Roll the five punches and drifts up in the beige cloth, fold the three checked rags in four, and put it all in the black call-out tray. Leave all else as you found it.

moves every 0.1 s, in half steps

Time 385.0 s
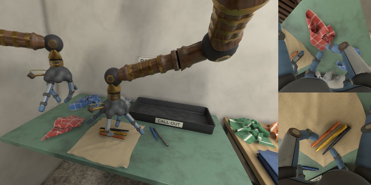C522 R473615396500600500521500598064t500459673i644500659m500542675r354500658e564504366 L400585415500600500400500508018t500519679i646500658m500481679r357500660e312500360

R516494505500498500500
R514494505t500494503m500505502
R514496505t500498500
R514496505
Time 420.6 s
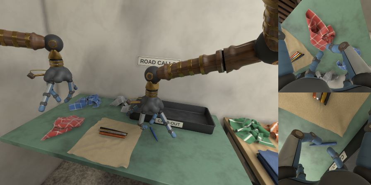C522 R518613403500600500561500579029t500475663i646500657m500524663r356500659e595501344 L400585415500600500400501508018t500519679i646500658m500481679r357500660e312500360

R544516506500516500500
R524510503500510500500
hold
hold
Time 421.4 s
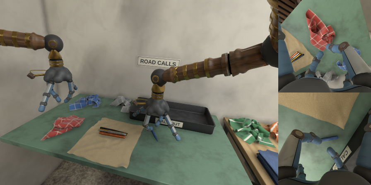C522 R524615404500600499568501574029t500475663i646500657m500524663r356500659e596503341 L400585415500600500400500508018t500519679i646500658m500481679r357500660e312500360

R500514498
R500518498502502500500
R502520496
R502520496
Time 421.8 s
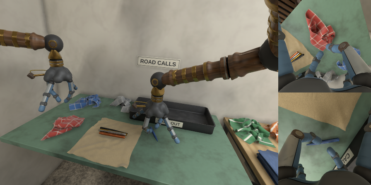C522 R524619404500600500568500573029t500475663i646500657m500524663r356500659e596506341 L400585415500600500400500508018t500519679i646500658m500481679r357500660e312500360

R502520496e490506507
R500518496e490506507
R500514498500502498500
R500510498
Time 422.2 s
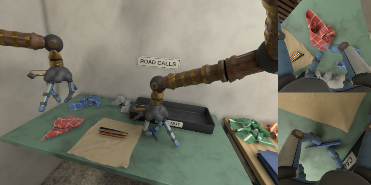C522 R524624404501600500569500573029t500475663i646500657m500524663r356500659e594507341 L400585415500600500400500508018t500519679i646500658m500481679r357500660e312500360

R502504498502500500500
hold
hold
hold
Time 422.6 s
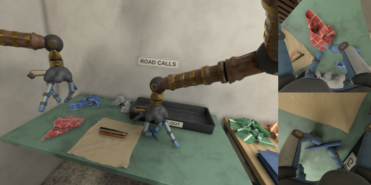C522 R524624404501600501569499573029t500475663i646500657m500524663r356500659e594508341 L400585415500600500400500508018t500519679i646500658m500481679r357500660e312500360

hold
R500502498
R500504498
R500504498
R502504498
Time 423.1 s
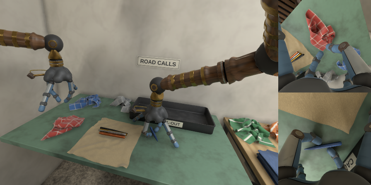C522 R524625404501600500569499573029t500476662i646500657m499524662r356500659e594508341 L400585415500600500400500508018t500519679i646500658m500481679r357500660e312500360

Rt500499501
Rm501501501
hold
Rt500499502
hold
Rm501501502
Rt500504501m500496501r498500498
hold
Rt500504500m500495500
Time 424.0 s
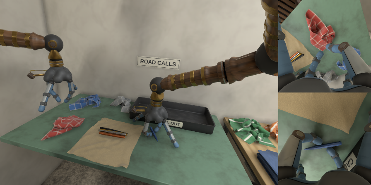C522 R524625404500600501569499573025t500478662i646500657m500523663r356500660e594508341 L400585415500600500400500508018t500519679i646500658m500481679r357500660e312500360

Rt500504500m500495500
Rt500504501m500496501
Rm500496501
Rt500499501m501500500
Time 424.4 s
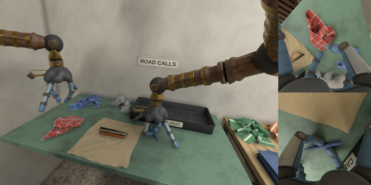C522 R524625404501600501569499573014t500483662i646500657m500517663r357500660e594508341 L400585415500600500400500508018t500519679i646500658m500481679r357500660e312500360

Rt500500499i497500503m500498498r499500499
Rt500501498i493500506m500497497r503500503
Rt500502499i493500506m500496498r506500505
Ri492500506r507500506
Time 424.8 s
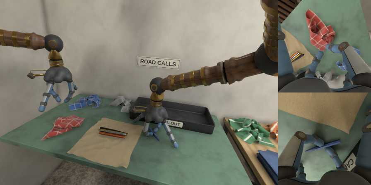C522 R524625404501600501569499573013t500484661i642500661m500516661r358500662e594508341 L400585415500600500400500508018t500519679i646500658m500481679r357500660e312500360

Ri492500506m500498499r508500506
R500504496i492500506m500498499
Ri492500506r507500505
hold
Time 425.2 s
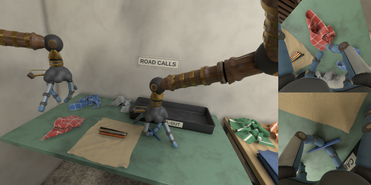C522 R524625404501600500569499573011t500484661i640500663m500515661r363500665e593508341 L400585415500600500400500508018t500519679i646500658m500481679r357500660e312500360

Rt500502499
R500506498
R502500498
R500498498
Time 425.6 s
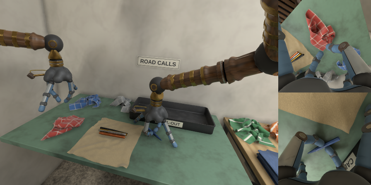C522 R524624404501600500569499573010t500485661i638500664m500515661r365500667e594508341 L400585415500600500400500508018t500519679i646500658m500481679r357500660e312500360

R500498498i492500506
R500494498i492500505m500498500
R500488498i492500505
R500484496i494500504
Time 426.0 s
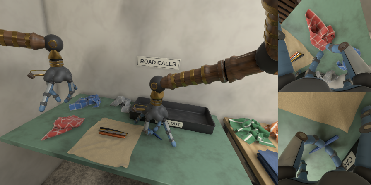C522 R524623404501600500569499573008t500486661i630500670m500513661r371500671e594507341 L400585415500600500400500508018t500519679i646500658m500481679r357500660e312500360

R500482496t500501500i493500504m500498499
R500482498m500498499
R502486498t500500502i518500486m500500502r482500486
Rt500502502m500498502
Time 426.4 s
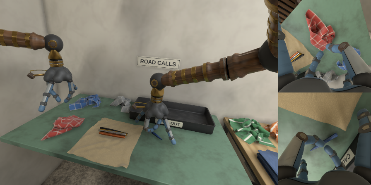C522 R524619404501600501569499573005t500487661i627500671m500512660r370500671e595506341 L400585415500600500400500508018t500519679i646500658m500481679r357500660e312500360

Rt500503502m500498502
Rt500504501m500496501
Rt500499500m500502500r495500496
R500500496500502500500t500492500m500509500
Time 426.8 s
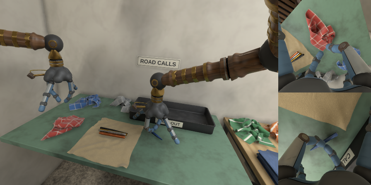C522 R524619404501600501569499573000t500490663i645500658m500510663r356500660e595506341 L400585415500600500400500508018t500519679i646500658m500481679r357500660e312500360

R500502496500504500500t500489500m500512500r498500498
R500506496500506502500
R500508496500508502500
R502510496
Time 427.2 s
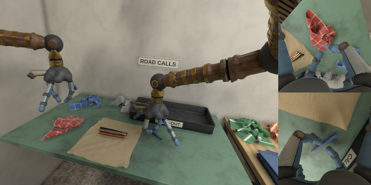C522 R524621404500600500572500569022t500479663i645500658m500521663r354500658e595507340 L400585415500600500400500508018t500519679i646500658m500481679r357500660e312500360

R502510498500502500500
R500510498
R500510498
R500508496
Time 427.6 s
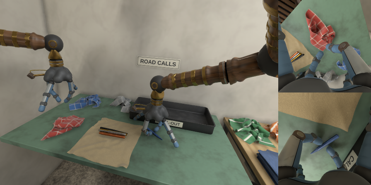C522 R524623404500600500573500569023t500479663i645500658m500521663r354500658e594509340 L400585415500600500400500508018t500519679i646500658m500481679r357500660e312500360

R500506496
hold
R502500498
R502500498
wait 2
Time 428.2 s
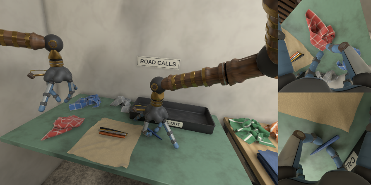C522 R524624403500600500573500569023t500479663i645500658m500521663r354500658e594510339 L400585415500600500400500508018t500519679i646500658m500481679r357500660e312500360

R500500498
R500502498
R500504498
R502504498
hold
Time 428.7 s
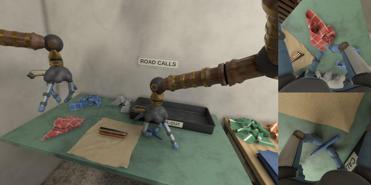C522 R524625404500600500573500569023t500479662i645500658m500521662r354500658e594510339 L400585415500600500400500508018t500519679i646500658m500481679r357500660e312500360

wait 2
Rt500503501m500497501
Rt500504501m500496501
Rt500504501
R500504496t500505500m500496500
